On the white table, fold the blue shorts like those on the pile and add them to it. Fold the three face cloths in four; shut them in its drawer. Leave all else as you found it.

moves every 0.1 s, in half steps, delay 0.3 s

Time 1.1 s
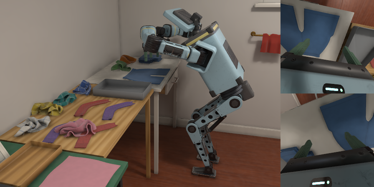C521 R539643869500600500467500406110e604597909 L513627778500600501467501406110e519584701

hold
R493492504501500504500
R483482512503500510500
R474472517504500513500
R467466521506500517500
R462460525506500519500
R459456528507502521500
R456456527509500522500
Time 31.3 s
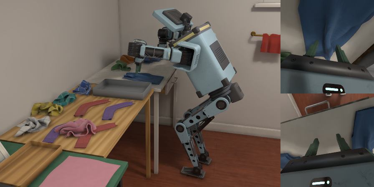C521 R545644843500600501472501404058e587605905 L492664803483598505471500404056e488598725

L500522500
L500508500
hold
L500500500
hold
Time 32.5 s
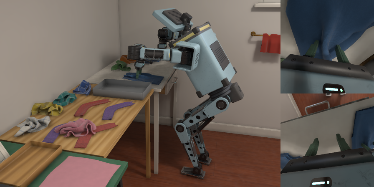C521 R545644843500600501472501404058e587605905 L491671800483598505471500404056e488603721

L490502476
L489504474
L489500474500502500500
L489500472
L488500470500500500497
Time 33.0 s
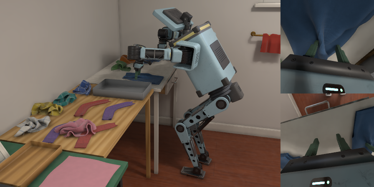C521 R545644843500600501472501404058e587605905 L489671794483598505471500404057e488602715

L487500466
L484500465
L484500465
L486502464500500500495
L486502464
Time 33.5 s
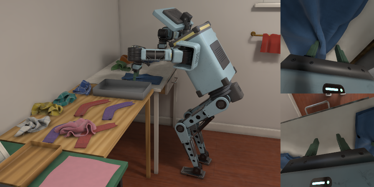C521 R545644843500600501472501404058e587605905 L485671786483598506471501404054e489602705

L486500469
L488500475e506492479
L489500478498500501496e505496482
L491498484e504498486
L492498490
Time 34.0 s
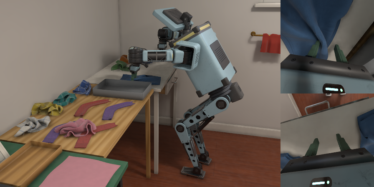C521 R545644843500600501472501404058e587605905 L481671776483598506471501404049e491602696

L492496494
L491492497
L490480501
L490476501
L490474501
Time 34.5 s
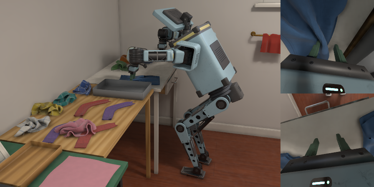C521 R545644843500600501472501404058e587605905 L479670773483598505471500404045e492601694

L488474502
L489474504
L490474503
L490474503
L492478502
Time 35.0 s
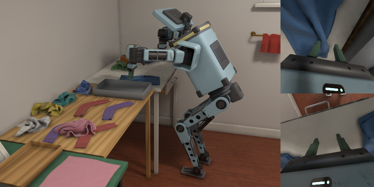C521 R545644843500600501472501404058e587605905 L476664773483598505471500404045e492599694

L494486502
hold
L500500500
hold
R499500498 L501500504
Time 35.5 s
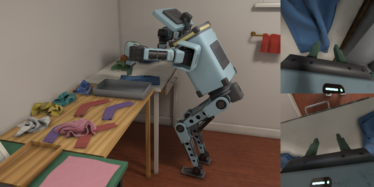C521 R545644843500600501472501404058e587605905 L474658774483598505471500404045e492597694

R496500487500498500500 L496494520501498497500
R490502476500496500495 L490490541501494497503
R488504468500496500500 L488488552499494498500e490484554
R486504463498494501494 L488488554499494498505
R484504459498494501500 L489490556499492498500
R481504456500494500495 L489492556499490498500
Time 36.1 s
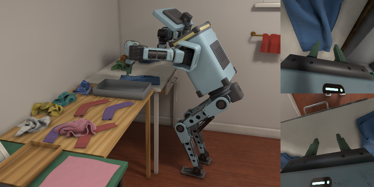C521 R543644839500600501473501404053e582605902 L473657780484599505473501404048e490596702

R480508452500492500500 L490496552499490498500
R479508450500492500496 L490498547499492498504
R479508448498492501500 L491500543499494498500
R476508447498492501500 L491502537500494500500
R476510447500490500500e461494458 L491510530
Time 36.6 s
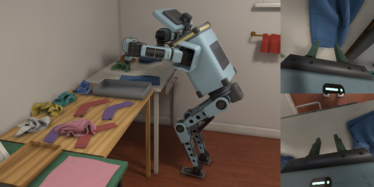C521 R539646827500600500480500402040e571606893 L470655795486599503481500402055e489595718

R476512445501490502500 L492518528
R474514447501492502500 L494526521
R478520452500492500500 L498532513
R481522460498492501500 L498536507
R485524467498494501500 L498540501
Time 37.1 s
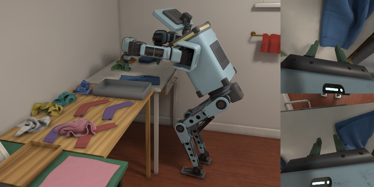C521 R532649812500600500488500401040e560606881 L468657804487599502484500401054e489597727

R488528475500494500500 L500542500e499514503
R489528478 L500540500
R494516487 L500524500
R499504496
hold
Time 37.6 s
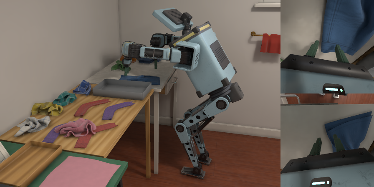C521 R528656802500600500494500400040e555610873 L468668806487599502484500401054e488602729

hold
L500500500500500500493
hold
hold
hold
